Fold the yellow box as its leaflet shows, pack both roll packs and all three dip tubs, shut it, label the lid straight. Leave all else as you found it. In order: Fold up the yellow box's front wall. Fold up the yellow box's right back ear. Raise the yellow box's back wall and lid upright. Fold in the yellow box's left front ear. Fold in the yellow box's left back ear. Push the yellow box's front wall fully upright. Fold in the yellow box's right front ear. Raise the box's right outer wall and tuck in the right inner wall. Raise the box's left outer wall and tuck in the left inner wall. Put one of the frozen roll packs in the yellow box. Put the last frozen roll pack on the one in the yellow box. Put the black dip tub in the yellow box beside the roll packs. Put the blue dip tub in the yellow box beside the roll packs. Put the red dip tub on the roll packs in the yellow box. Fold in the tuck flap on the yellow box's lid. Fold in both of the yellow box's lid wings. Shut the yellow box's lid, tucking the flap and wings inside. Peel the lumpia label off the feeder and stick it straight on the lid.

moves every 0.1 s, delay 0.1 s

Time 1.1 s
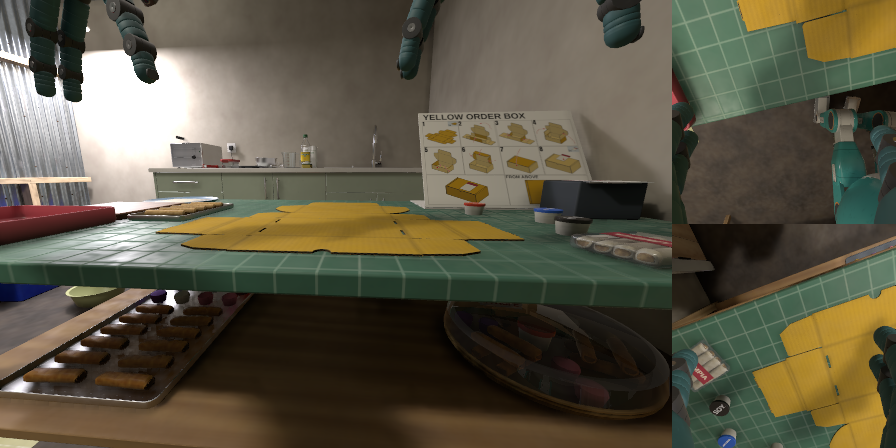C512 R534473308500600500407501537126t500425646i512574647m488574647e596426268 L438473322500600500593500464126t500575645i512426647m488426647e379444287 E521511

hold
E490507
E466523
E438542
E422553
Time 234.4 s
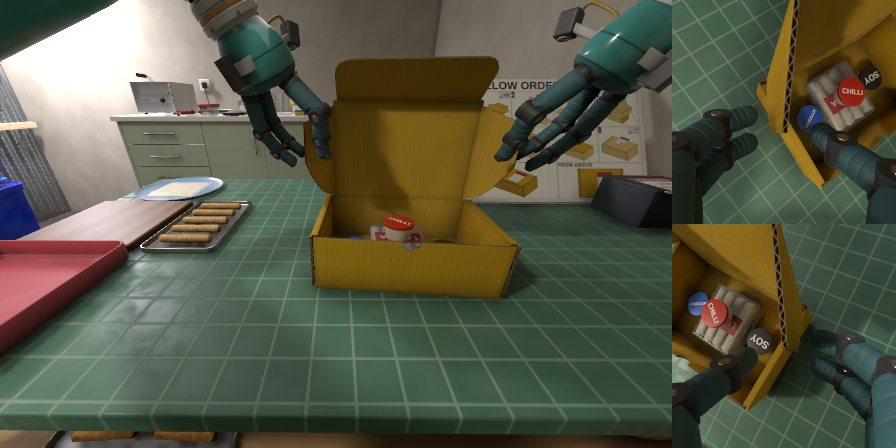C526 R559514330463586534586518548038t500472645i512527647m488527647e631470256 L489512339542586527576482437038t500528645i512473647m488473647e409496285 E500526

R507498485500499499500 L489499486500501501500
R505499489500499499500 L492499490
R503499494 L496499495500500501500
hold
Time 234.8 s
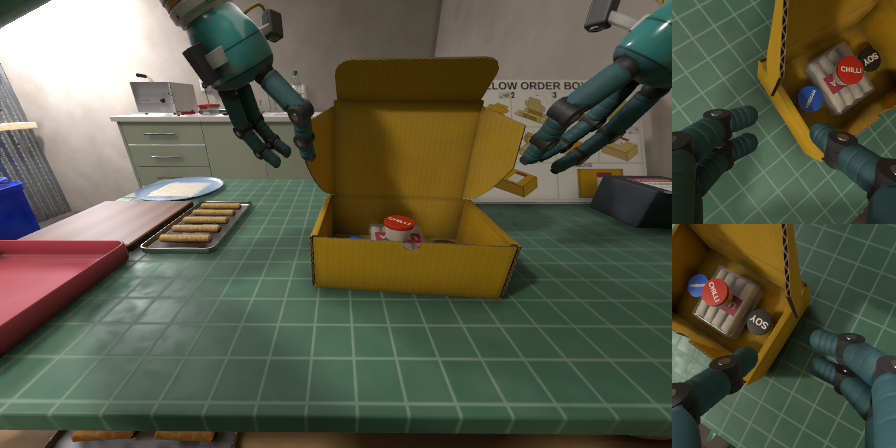C526 R561513325464587534586516549038t500472645i512527647m488527647e634466251 L486512334542587527575484436038t500528645i512473647m488473647e405497283 E500526

L500500500
hold
R500500501500499501500 L499500501500501499500t500499500
R505501504499493502500t500503499i500497499m500497499 L497501505498507498500t500496499i500503499m500503499
R510502508497486504500t500501500i500499500m500499500 L493503510496515496500t500499500i500501500m500501500
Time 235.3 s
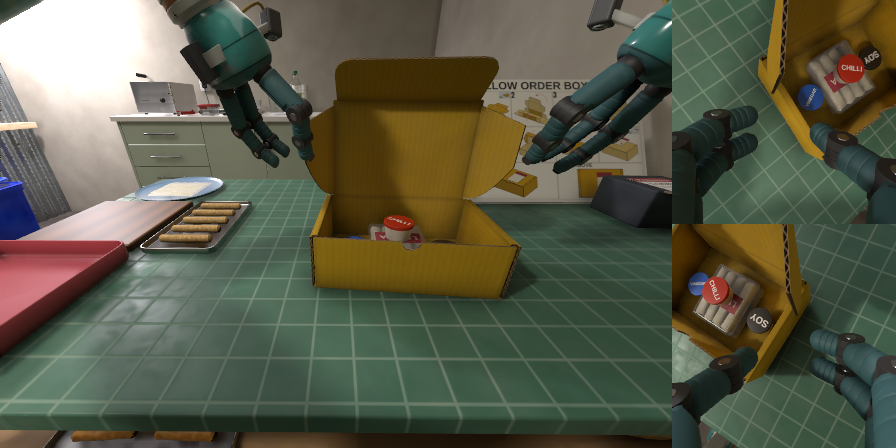C526 R562513326463587533584517551038t500472645i512527647m488527647e634467251 L485512335543587526574483435038t500528645i512473647m488473647e405497283 E500526

R514503513496479506500t500503500i500497500m500498500 L490503515495522494500t500497500i500503500m500503500
R516503517497473507500t500506499i500495499m500495499 L488503519495527493500t500501500i500500501m500500501
R512502520501471506500t500500501i500501500m500500501 L492501522499529494500t500501500
R507500523507470503500i500502500m500501500 L497500524505531495500i500499500m500499500
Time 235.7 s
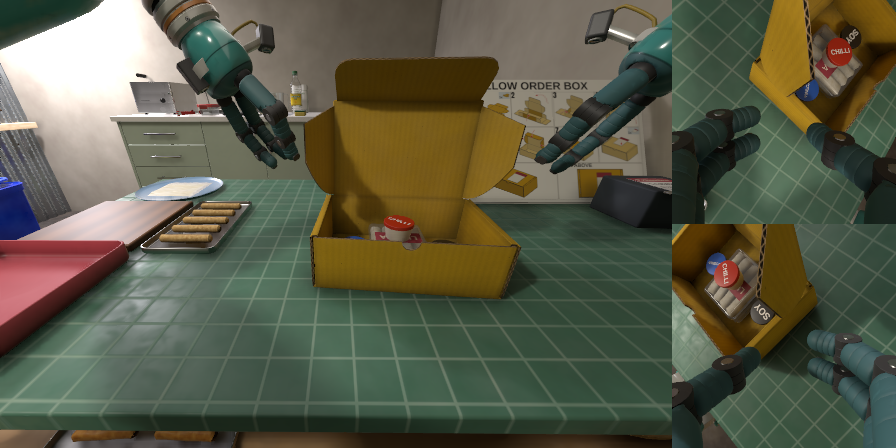C526 R567514331447584514561527575030t500476644i512523646m488524646e630474258 L481513341555584503546473415034t500526645i512475647m488474647e408494286 E500526

R502498526514469499500e479509531 L503498526513531497500
R498496527518470497500t500498500e480504527 L508496527519530498500
R491496524517476498500m500501500e482503523 L513496522517524498500
R485499517512484498500 L518499514512516499500
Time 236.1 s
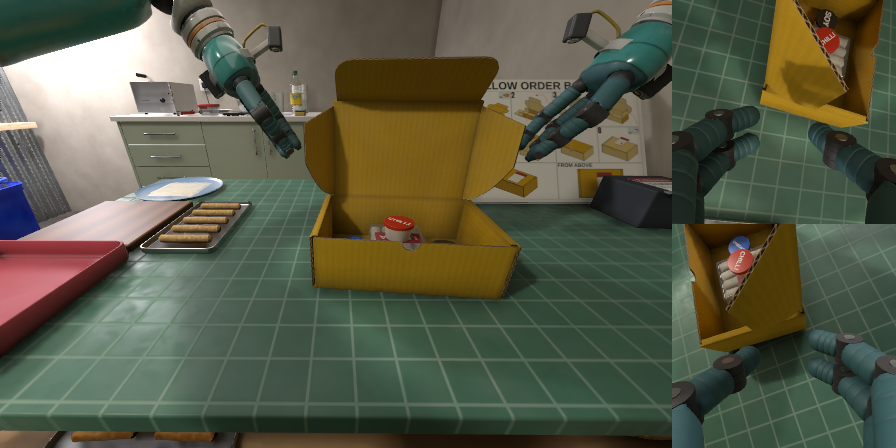C526 R567513342443582505521508597035t500473646i512526646m488526646e621478270 L483511352557582494502491400036t500527645i512474647m488474647e419487292 E500526

R478498510507491499500 L523499506507509500500
R473499505 L527499499
R471500502 L528500496
R473500501t500504500i500496500m500496500 L527500496t500497500i500504500m500504500
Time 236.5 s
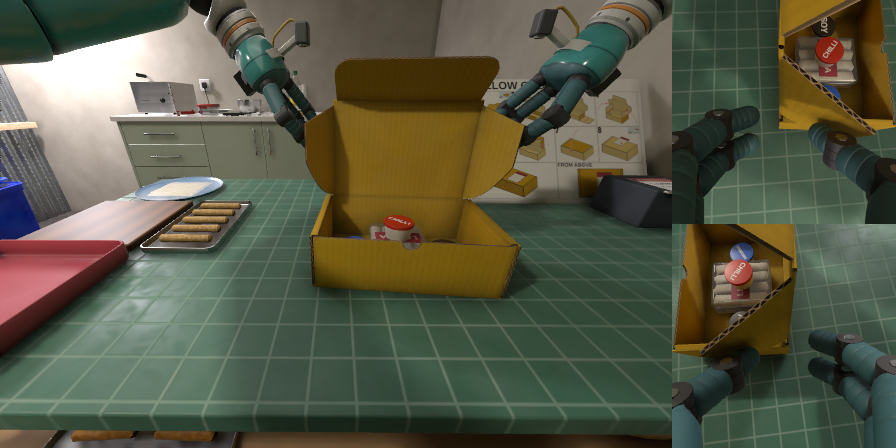C526 R557513346443582505509500600036t500473645i512526646m488526646e616479275 L494511354557582494490499400036t500527645i512474647m488474647e427485295 E500526

R477500501 L523500497t500496500i500505500m500505500
R482500501t500504500i500496500m500496500 L518500498t500496500i500505500m500505500
R487500501t500504500i500496500m500496500 L514500498t500499501i500505500m500505500
R490500501t500499500i500496500m500496500 L510500498t500502501i500505500m500505500
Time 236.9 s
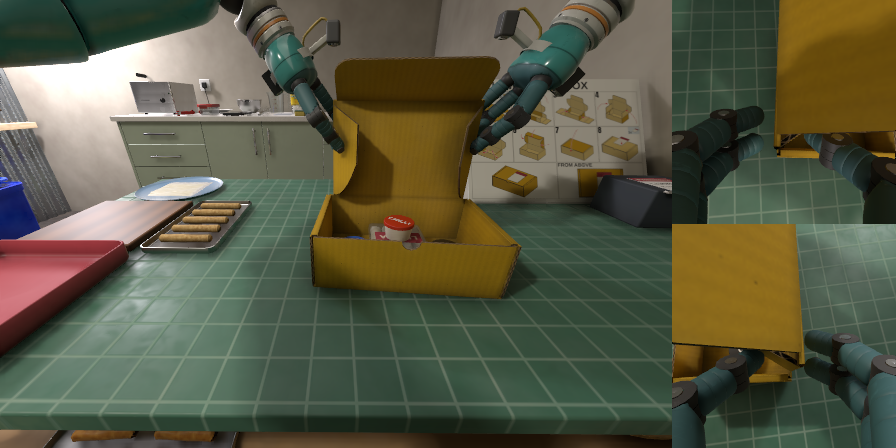C526 R548513347443582505509500600028t500477645i512522646m488522646e613480278 L503511353557582494490499400027t500523645i512479647m488478647e432485296 E500526

R493500501i500496500m500496500 L506500500i500505500m500505500
R496500501i500501500m500496500 L504500501i500505500m500505500
R498500501i500501500m500495500 L503500501i500505500m500505500
R498500501i500499500m500501500 Li500505500m500505500
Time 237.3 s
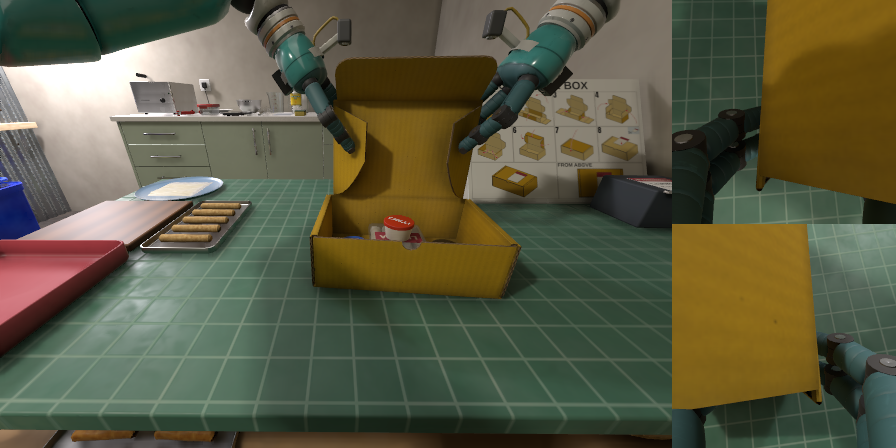C526 R546513347443582505509500600026t500476645i512520646m488518646e612480279 L505511353557582494490499400024t500525646i512484647m488484647e433485296 E500526

Rt500512496i500490497m500493497 L501500501i500500499m500505500
R499500502t500523491i500481494m500485494 L501500501t500499500i500501500m500501500
Rt500530486i500477490m500477490 L501500501t500486496i500509497m500508497
Rt500521490i500482492m500482492 L501500501t500475490i500518493m500516493
